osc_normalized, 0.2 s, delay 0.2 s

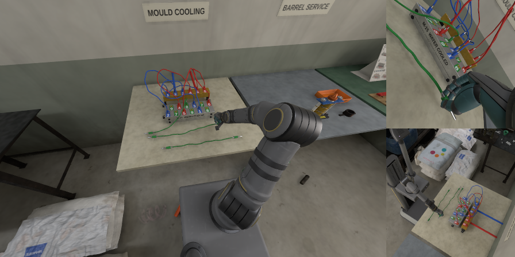R 521 -90 60, 11 -13 -99, 97 23 8, 8, tips 12 28 104, 21 49 106, 6 47 105. Base. Head -9 52. Camera 13 146 677, 62 -9 -78, -15 -99 0

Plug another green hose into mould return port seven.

[0.030, 0.029, 0.049, 0.130, -0.094, -0.156, 1.00, 0.000, 0.000, 0.000, 0.000, 0.000, 0.000, 0.000, 0.000, 0.000, 0.000, 0.000, 0.000, 0.000, 0.000]
